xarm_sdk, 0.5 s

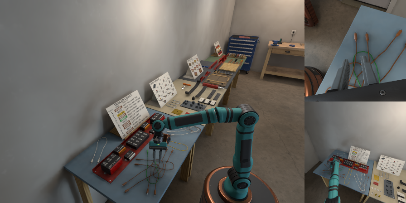R 712 92 963, 9 60 -79, 99 -1 10, 24. Base. Camera 760 895 1859, -3 -87 -49, -100 4 -1
arm.set_servo_cartesian([712.0, 91.8, 963.1, 172.8, -37.0, 93.8])
arm.set_gripper_position(186)
base.move(0.0, 0.0, 0.0)

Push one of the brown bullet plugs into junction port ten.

arm.set_servo_cartesian([723.9, 154.0, 912.2, 180.1, -43.8, 82.8])
